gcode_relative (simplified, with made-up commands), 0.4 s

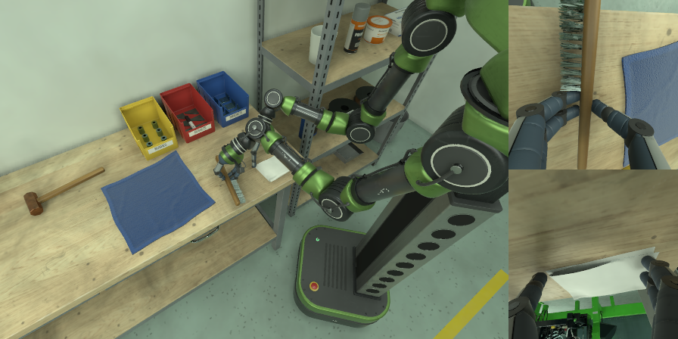R 465 -134 919, -32 39 -86, -79 -61 2, 126, tips 0 -72 146, 12 71 147, -12 71 147. L 611 19 949, 26 18 -95, 78 54 32, 10, tips 0 4 143, 12 -24 146, -12 -23 146. Camera 373 596 1781, 13 -60 -79, -98 -21 0

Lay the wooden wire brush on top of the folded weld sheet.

T1 G91 G1 X-0.3 Y0.2 Z0.2 A0.0 B0.0 C0.0 S124.5
T2 G91 G1 X-73.1 Y8.9 Z14.3 A0.0 B0.0 C-33.2 S0.0
T2 M100 (thumb) 0.0 1.2 0.8
T2 M100 (index) 0.0 1.2 -1.0
T2 M100 (middle) 0.0 1.2 -1.0
